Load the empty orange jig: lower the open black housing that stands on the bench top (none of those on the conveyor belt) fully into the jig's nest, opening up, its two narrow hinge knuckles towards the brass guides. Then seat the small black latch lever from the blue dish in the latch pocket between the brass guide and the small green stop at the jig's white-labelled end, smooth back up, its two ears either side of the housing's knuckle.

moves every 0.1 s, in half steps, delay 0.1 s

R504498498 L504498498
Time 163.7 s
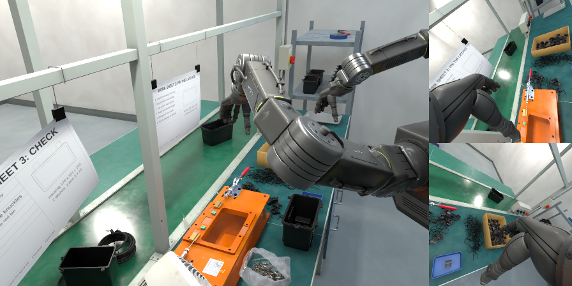C525 R593602516500600500465500594080t513490603i518589604m503590605r489590602l476588586e676541496 L514587462500600500535500406081t513510603i518411604m503410605r489410602l476412586e534563369

R504496498 L504496498
R503488500e497492500 L504488498e499490501
R501478499e497480500 L501478499e499480501
R501466499e497466500 L501466499e499466501
R503456497e497456500 L503454497e499456501
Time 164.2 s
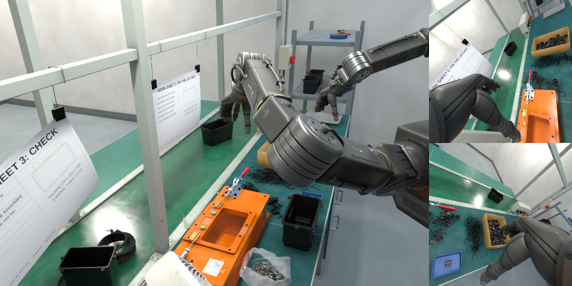C525 R593600517500600500465500594080t513490603i518589604m503590605r489590602l476588586e676539496 L514586462500600500535500406081t513510603i518411604m503410605r489410602l476412586e534562369

R504444498e500450500 L504444498e499448501
R504434498e500446500 L504434498e499444504
R504434498e500446500 L504434498e499444504
R503440500e499446499 L503438500e499446501
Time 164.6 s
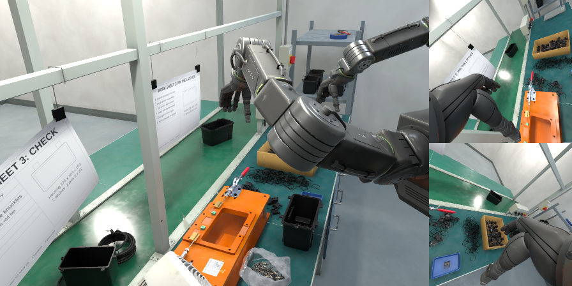C525 R593591516500600500465500594080t513490603i518589604m503590605r489590602l476588586e676531496 L514577462500600500535500406081t513510603i518411604m503410605r489410602l476412586e534554370

R503444500e497448500 L503444500e499448501
R503448500e497448500 L501448499e499448501
R503448497e499448501 L501446499e500448500
R504446498e499448501 L504444498e500448500
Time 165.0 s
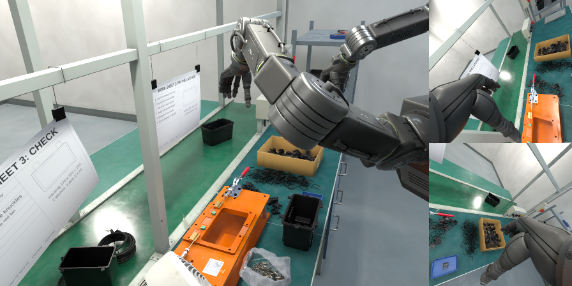C525 R593581517500600500465500594080t513490603i518589604m503590605r489590602l476588586e676522496 L514567462500600500535500406081t513510603i518411604m503410605r489410602l476412586e534545370

R504446498e497448500 L504446498e499448501
R504446498e497448500 L504446498e499448501
R503448500e497448500 L504448498e499448501
R501446499e497448500 L503444497e499448501
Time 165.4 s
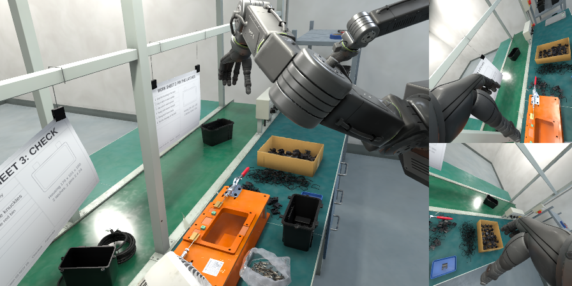C525 R593572517500600500465500594080t513490603i518589604m503590605r489590602l476588586e676513496 L514558462500600500535500406081t513510603i518411604m503410605r489410602l476412586e534536370

R501448499e497448500 L503446497e499448501
R503446497e499448501 L503446500e499448501
R504446498e499448501 L503446500e499446501
R504446498e499448501 L504446498e499446501
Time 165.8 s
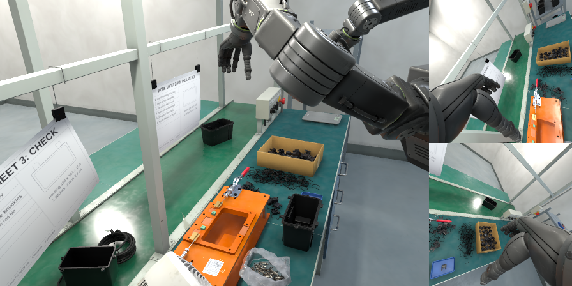C525 R592564516500600500465500594080t513490603i518589604m503590605r489590602l476588586e676504496 L514549462500600500535500406081t513510603i518411604m503410605r489410602l476412586e534527370

R504446498e497448500 L504444498e500446500
R504446498e497448500 L504444498e499448501
R504446498e497448500 L504446498e499448501
R504446498e497448500 L503448497e499448501
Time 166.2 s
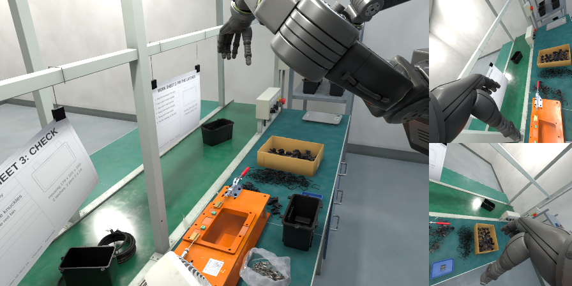C525 R593553516500600500465500594080t513490603i518589604m503590605r489590602l476588586e676493496 L514539462500600500535500406081t513510603i518411604m503410605r489410602l476412586e534515370

R503446500e497448500 L503446497e499448501
R503450500e497448500 L504448498e499448501
R504456498e496450502 L504456498e499450499
R504468498e496460502 L504468498e499460499
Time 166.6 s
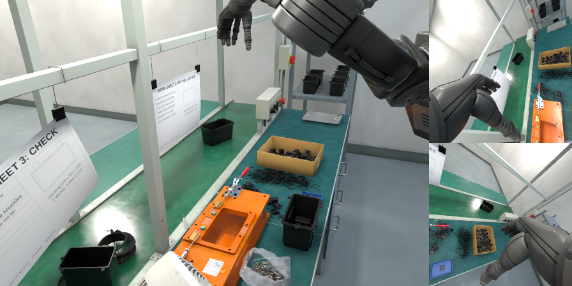C525 R593546517500600500465500594080t513490603i518589604m503590605r489590602l476588586e676486496 L514531462500600500535500406081t513510603i518411604m503410605r489410602l476412586e534509370

R503480497e496476502 L504480498
hold
hold
hold
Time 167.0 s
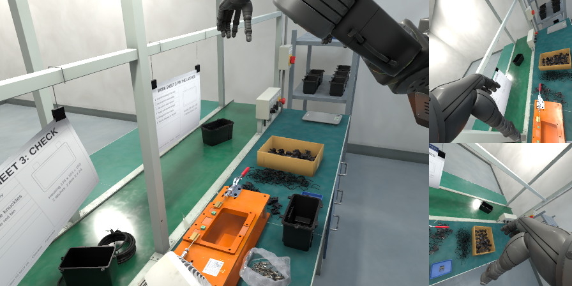C525 R593542516500600500465500594080t513490603i518589604m503590605r489590602l476588586e676481496 L514528462500600500535500406081t513510603i518411604m503410605r489410602l476412586e534503369

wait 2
L503498500
R504498498 L500508503499500501500
L497524513496502502500e481516515
L492546525495504503500e466532526
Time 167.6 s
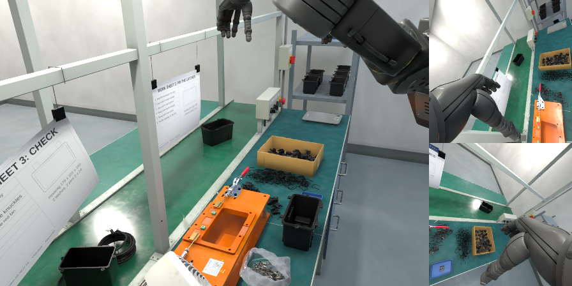C525 R593542516500600500465500594080t513490603i518589604m503590605r489590602l476588586e676481496 L514528463500600500535500406081t513510603i518411604m503410605r489410602l476412586e534503370

L487570536493506502500e454548537
L486592546492506503500e448562547
L489614555492508503500e444580554
L494634561492508506500e443600562
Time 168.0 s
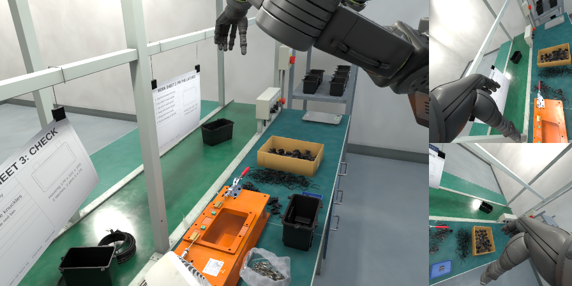C525 R593542517500600500465500594080t513490603i518589604m503590605r489590602l476588586e676481496 L512538468499600496532496405081t513510603i518411604m503410605r489410602l476412586e527510375

L504654565495508506500e447624566
L517670568498508506500e459644568
L534684567e474664563
L549692562504502501500e495680560
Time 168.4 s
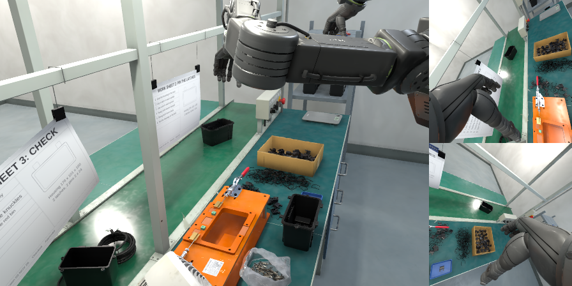C525 R592542517500600500465500594080t513490603i518589604m503590605r489590602l476588586e676480496 L511563479496600491528493404081t513510603i518411604m503410605r489410602l476412586e518529386

L566696555508498499500e520694550
L582694543510492498500e548702537
L595686531513486498500e576702522
L606674516514480496500e605694508
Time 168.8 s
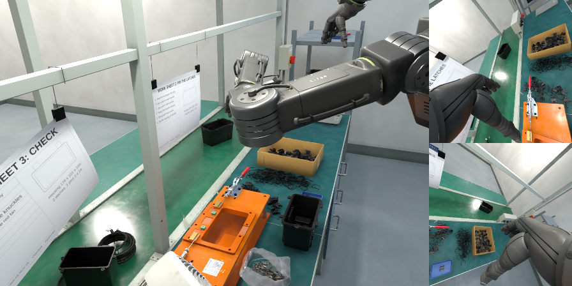C525 R592542517500600500465500594080t513490603i518589604m503590605r489590602l476588586e676480496 L520596489497600494528495404081t513510603i518411604m503410605r489410602l476412586e520560395

L613658502514474496500e633680492
L615640487512468495500e653662481
L612622473510462495500e668638473
L605604462507456495500e679612466
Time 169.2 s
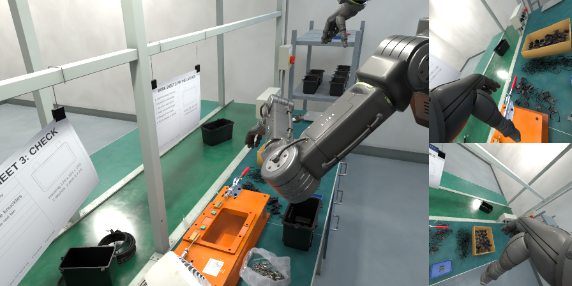C525 R593541517500600500465500594080t513490603i518589604m503590605r489590602l476588586e676480496 L538624491500600501540501409081t513510603i518411604m503410605r489410602l476412586e539591395

L598586453505454497500e682584466
L586570445501454499500e678558465
L576556442497456500500e668536470
L566542441494458500500e654520474
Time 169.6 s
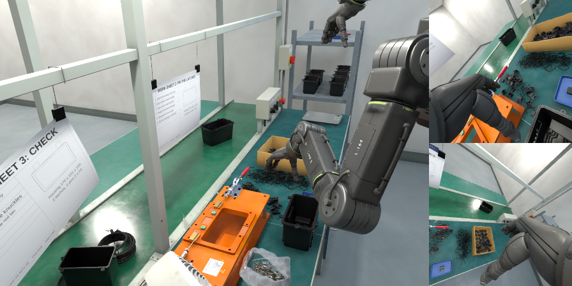C525 R593541516500600500465500594080t513490603i518589604m503590605r489590602l476588586e676481496 L556642483502600505565503424081t513510603i518411604m503410605r489410602l476412586e576609387

L555532444493462502500e636506482
L544522448493466502500e615498484
L534516455493472502500e591494490
L525510466493480502500e569494494
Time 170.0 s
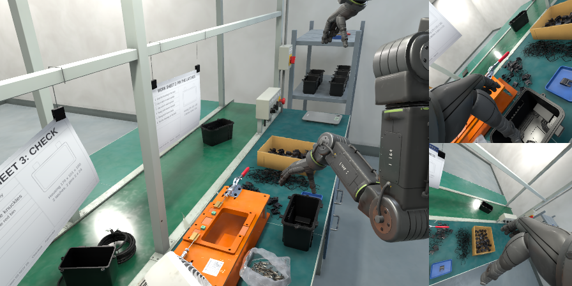C525 R593541517500600500465500594080t513490603i518589604m503590605r489590602l476588586e675481496 L564647475501600503579501438081t513510603i518411604m503410605r489410602l476412586e593609384

L517506478496486502500
hold
hold
hold
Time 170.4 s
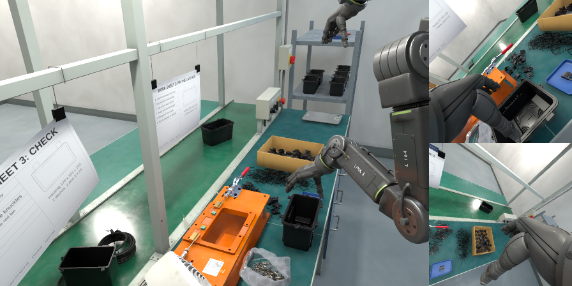C525 R593542517500600500465500594080t513490603i518589604m503590605r489590602l476588586e676481496 L567648471500600500584500446081t513510603i518411604m503410605r489410602l476412586e603608383

hold
hold
hold
L503498497
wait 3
Lt500501500i500499500
Lt500505498i500494497m500497498r500499499
Lt498512493i500487493m500490494r500493497l500497498
Lt499516490i500482489m500486492r500486492l499491493
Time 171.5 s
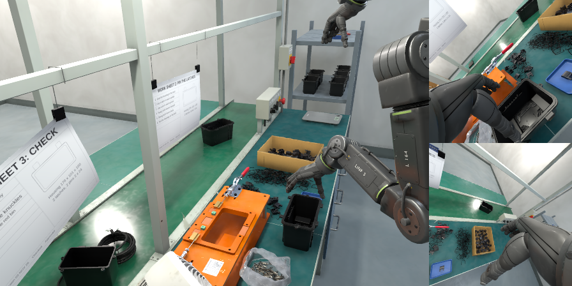C525 R593541517500600500465500594080t513490603i518589604m503590605r489590602l476588586e676481496 L567648471500600500584500447081t513513602i518410604m503409604r489409602l476412586e603608383

Lt500515489i500483488m500485490r500484489l499488490
Lt500510491i500488490m500491493l498487488
Li500492492m500492493r500494495
Li500498496r500495496
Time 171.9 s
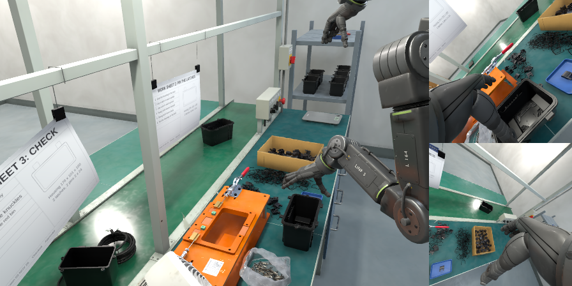C525 R593541517500600500465500594080t513490603i518589604m503590605r489590602l476588586e676481496 L567648470500600500584500446081t512530591i517392594m503394594r489393591l475400576e603608383

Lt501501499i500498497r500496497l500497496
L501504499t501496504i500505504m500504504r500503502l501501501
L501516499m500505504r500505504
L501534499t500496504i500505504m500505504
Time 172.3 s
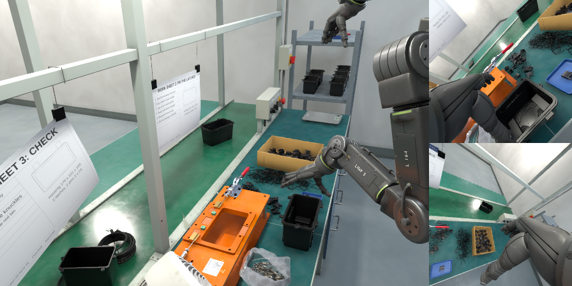C525 R593541517500600500465500594080t513490603i518589604m503590605r489590602l476588586e676481496 L567649471500600500584500446081t512529591i518392592m503392593r489392590l475399574e603608383

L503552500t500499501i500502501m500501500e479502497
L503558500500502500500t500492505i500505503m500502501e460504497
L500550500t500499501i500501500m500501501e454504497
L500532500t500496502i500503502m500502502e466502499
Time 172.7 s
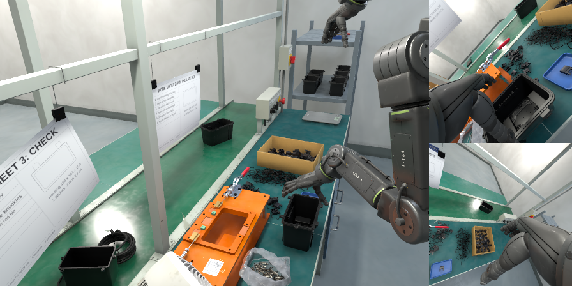C525 R593542517500600500465500594080t513490603i518589604m503590605r489590602l476588586e676481496 L567657471500600500584500446081t513524595i517397596m503395595r489395593l476400575e600609383

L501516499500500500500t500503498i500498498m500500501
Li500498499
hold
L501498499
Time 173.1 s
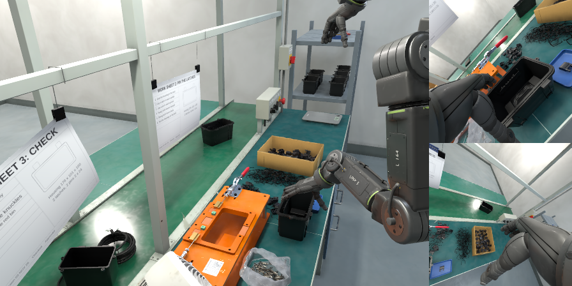C525 R593541517500600500465500594080t513490603i518589604m503590605r489590602l476588586e676481496 L567660471500600500584500446081t513525594i518396595m503396596r489395593l476400576e596609383

Lm500500499
hold
L499500507e491504508
L498500517e480506517
L498502533e468512530
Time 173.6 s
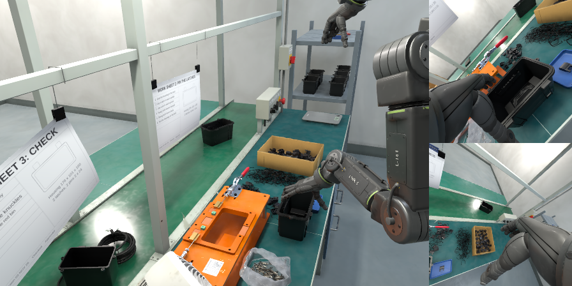C525 R593541516500600500465500594080t513490603i518589604m503590605r489590602l476588586e676481496 L567660472500600500584500446081t513526594i518396594m503396595r489395593l476400576e595609384

L497502546e470514543
L496504550
L496508547
L496518534
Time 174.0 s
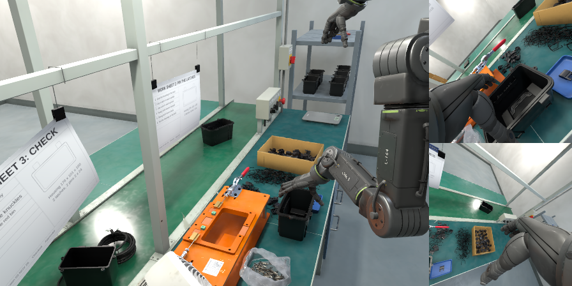C525 R593542517500600500465500594080t513490603i518589604m503590605r489590602l476588586e676481496 L566661480500600500584500446081t513526594i518396594m503396595r489395593l476400576e591612391

L498526520e483504522
L501528508e475500510
L501524501e473500503
L501514499e482500503
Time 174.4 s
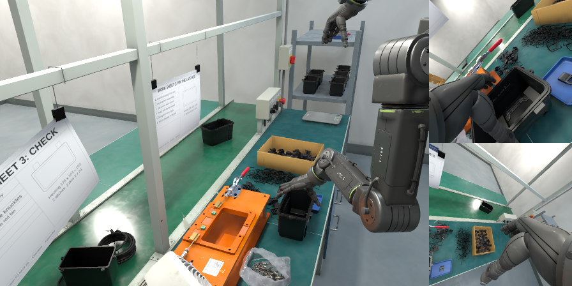C525 R593541517500600500465500594080t513490603i518589604m503590605r489590602l476588586e676481496 L566665483500600500584500446081t513526594i518396594m503396595r489395593l476400576e589612394

hold
hold
hold
Lt500496503i500505504m500504504r500505504l501505505
hold
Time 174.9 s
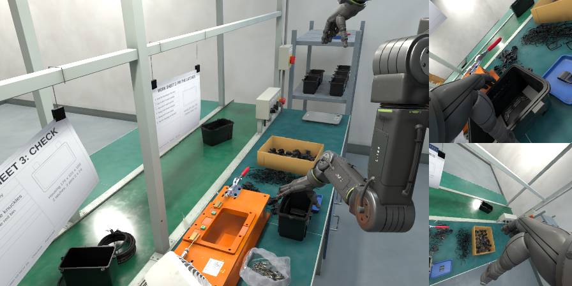C525 R593541517500600500465500594080t513490603i518589604m503590605r489590602l476588586e676481496 L566667483500600500584500446081t513526594i518396594m503396595r489395593l476400576e587612394

Li500505504m500504504r500505504l500505505
L501500499t500498502i500501500m500506504r500506504l500505504
Lt500498501m500506503r500506504
Lt500498501i500500499m500507503r500507503l500505504
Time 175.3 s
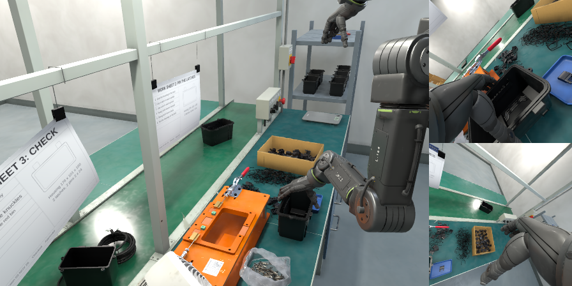C525 R593542517500600500465500594080t513490603i518589604m503590605r489590602l476588586e676481496 L566667483500600500584500446081t512521597i517398597m503401601r489402598l476407582e587612394

Lt500496502m500501500r500507503l500507504
Lt500496502r500502501l500506504
Lt500496502
Lt500499501m500501500r500499499l500496498
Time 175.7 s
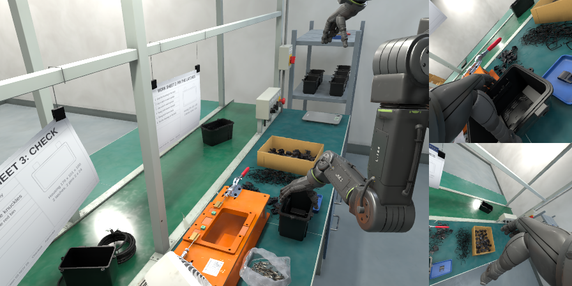C525 R593541517500600500465500594080t513490603i518589604m503590605r489590602l476588586e676481496 L566667483500600500584500446081t512518599i518398596m503404601r489406601l476412586e586612394

Lt500497501i500502501m500503501
Lt500492502i500505502m500504501r500501500
Lt500488503i500506503m500504501r500502501
Lm500504501
Lt500490503i500505503m500506502r500504501l499500500
Li500506503
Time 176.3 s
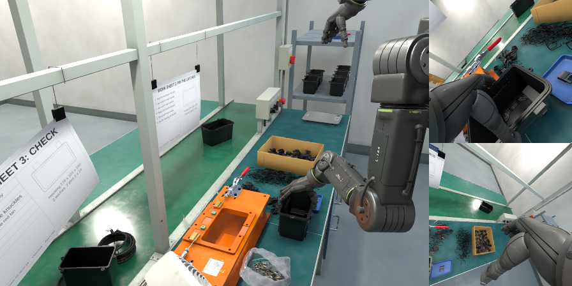C525 R593541517500600500465500594080t513490603i518589604m503590605r489590602l476588586e676481496 L566667483500600500584500446081t513514601i517401598m503405602r489406600l476410584e587612394

Lt500490503m500506502
Lr501502501
Lt499489503i500505502l500499499
hold
L501498499
L501490499r500504501
L501480499
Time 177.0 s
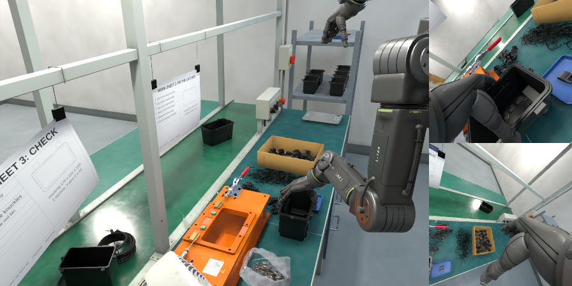C525 R593542517500600500465500594080t513490603i518589604m503590605r489590602l476588586e676481496 L566667483500600500584500446081t513514601i517401598m503406603r489406600l477412586e587612394

L499464499
L496450496
L488428492
L484410488
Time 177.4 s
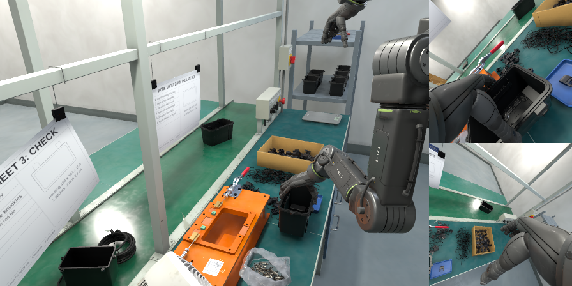C525 R593542517500600500465500594080t513490603i518589604m503590605r489590602l476588586e676481496 L565661482500600500584500446081t513514601i517401598m503406603r489406600l477412586e586612393

L478396486t497489502m501505501r501503501l500498499e495498493
L472390483e551502505
L454396473e584504513
L435412461e595502523
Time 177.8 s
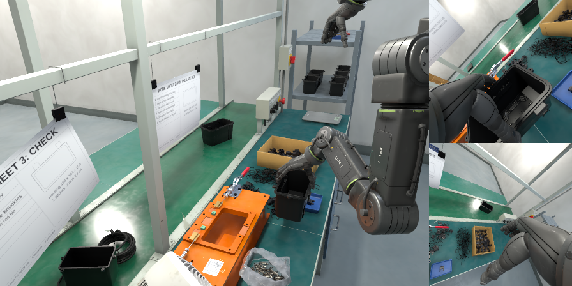C525 R592541516500600500465500594080t513490603i518589604m503590605r489590602l476588586e676481496 L561644480501600500584500446081t513513601i518401598m504405603r490406600l477411585e587612392

L416440450500500503500e549500508
L403466444502500504500e499498489
L394484438e445494462
L391494436502500504500e401484437
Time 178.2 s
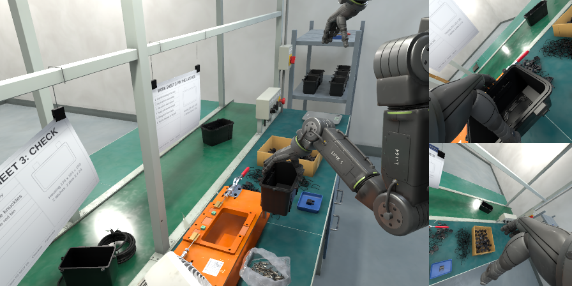C525 R593542517500600500465500594080t513490603i518589604m503590605r489590602l476588586e676480496 L547634472500600501584500446081t512513601i518401598m504405602r490406600l477410585e597612393

L390496437e386472426
L391496439e401468434
L396496440e426468448
L399496440503500503500t499491502m500506501r500505502e442470457
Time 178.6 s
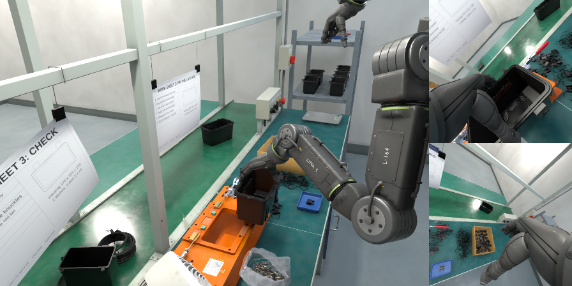C525 R592541516500600500465500594080t513490603i518589604m503590605r489590602l476588586e676481496 L528634462499600501584501445081t512513601i518401598m504405602r490406600l477410585e581608382

L405496445
L413496450
L429502459502498504500
L444508467
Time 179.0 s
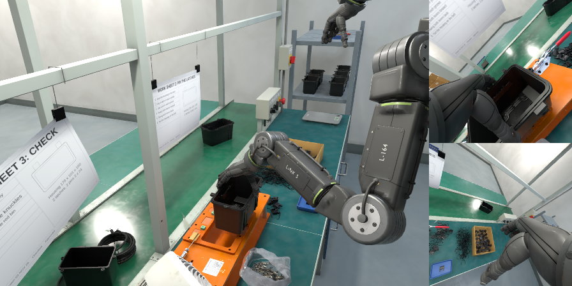C525 R593542517500600500465500594080t513490603i518589604m503590605r489590602l476588586e676481496 L512634453498600503584503445081t513513601i517401598m503405602r489406600l477410585e571603376

L466512478
L484514488
L497510495
hold
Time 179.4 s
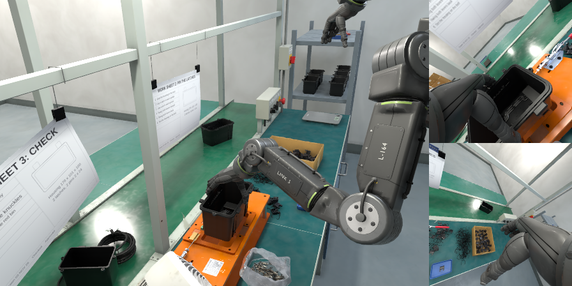C525 R592542516500600500465500594080t513490603i518589604m503590605r489590602l476588586e676481496 L505636450497600503584504446081t513513601i517401598m503405602r489406600l477410585e569602374

hold
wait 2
L503500500
L504504501499500499500
L504508501
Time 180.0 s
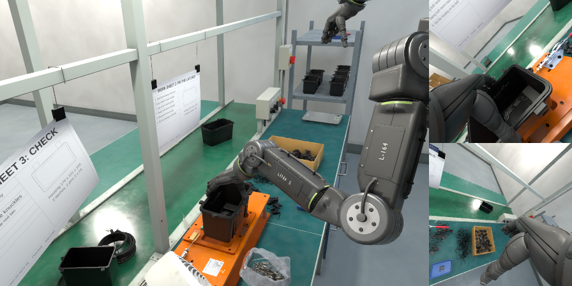C525 R592542516500600500465500594080t513490603i518589604m503590605r489590602l476588586e676481496 L505637449497600503584504446081t513513601i517401598m503405602r489406600l477410585e570602374

L504508501
L503510500
L503510500i501505502r500506502
L503510500
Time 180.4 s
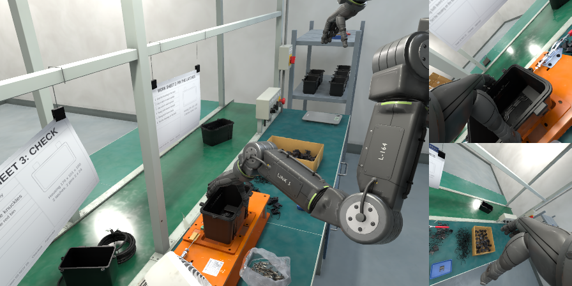C525 R592542517500600500465500594080t513490603i518589604m503590605r489590602l476588586e676481496 L506639450498600502584503446081t513513601i517401598m503405602r489406600l477410585e570602374

L503510500
L501510499
L501508499
L500506500
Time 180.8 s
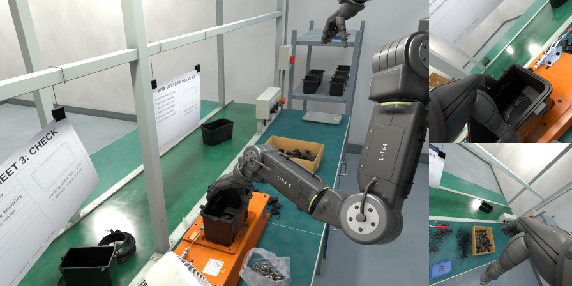C525 R592542516500600500465500594080t513490603i518589604m503590605r489590602l476588586e676481496 L505641450498600502584503446081t513513601i518401598m503405602r489406600l477410585e570602375

L499504501
hold
L500502500
L501502499
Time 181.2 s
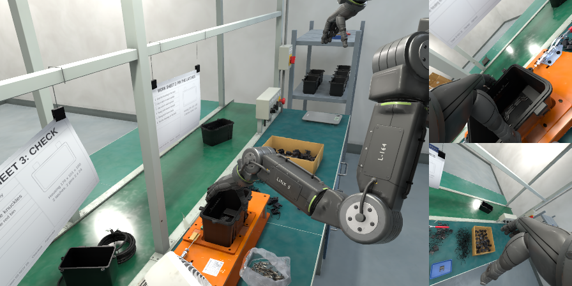C525 R592542516500600500465500594080t513490603i518589604m503590605r489590602l476588586e676481496 L505643450498600502584503446081t513513601i518401598m503405602r489406600l477410585e570603375

L503502497
L505502497t497491502i500504502r501506502
L508502497
L508502497
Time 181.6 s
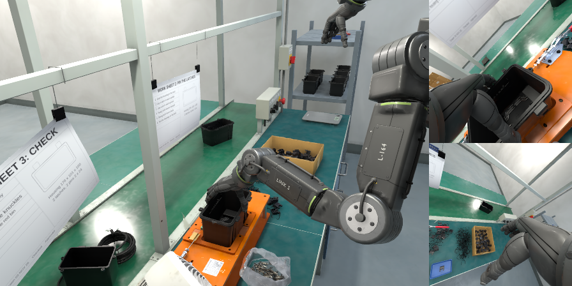C525 R592542516500600500465500594080t513490603i518589604m503590605r489590602l476588586e676481496 L505644450498600502584503446081t513513601i518401598m503405602r489406600l477410585e570603375

L510502495
L508502497
L505504497t500491503r500507502
L504498498500500500500
